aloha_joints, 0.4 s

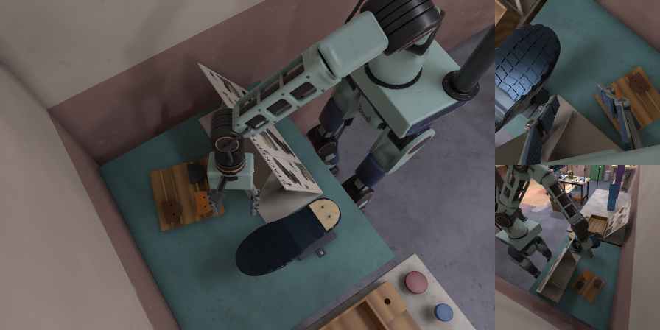R joints -33 40 -34 100 -133 -47 -86, 566 123 182, 12 21 -97, 86 -52 -1, 79. Torso joints 448. Base. Camera 651 408 1130, -16 -36 -92, -88 47 -3
[-0.568, 0.699, -0.597, 1.740, -2.321, -0.823, -1.497, 0.57, 0.448, 0.000, 0.000, 0.000]

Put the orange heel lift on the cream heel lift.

[-0.160, 0.855, -0.338, 1.688, -2.064, -0.807, -2.096, 0.57, 0.448, 0.000, 0.000, 0.000]
